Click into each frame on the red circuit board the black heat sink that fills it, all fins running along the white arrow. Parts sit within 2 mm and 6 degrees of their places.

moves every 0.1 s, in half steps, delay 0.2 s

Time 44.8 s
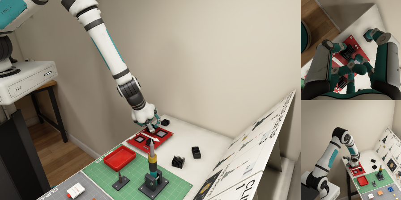C524 R495616430529590533575500434033t500468646i566479647m512516647r488516647l520507593e428469413

R497498497t500502500m499498500r501498500
Rt500510500m495493500r505493500
hold
hold
Rt500503500
Rt500505500m498497499r502497499
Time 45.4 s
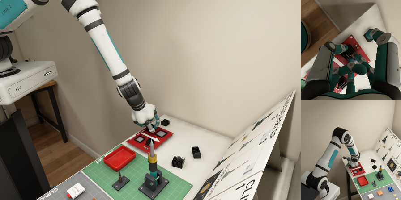C524 R495616429529590533575500434021t500475647i566479647m509512647r491512647l520507593e429470413

Rt500506499m498496498r502496498
Rt500508498m497495497r503495497
Rt500509496m497495496r503495496
Rt500509495m498495496
Rt500510493m498494496r502494496
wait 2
R498494499
R498492499
R499492498
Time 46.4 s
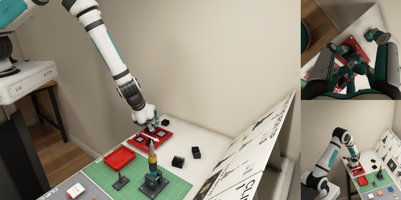C524 R495616430529590533575500434017t500477646i566479647m507511646r492511647l520507593e429470413

hold
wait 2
Rt500484500m505507500r495507500
Rt500489497
Rt500489496
Rt500482500m503504501
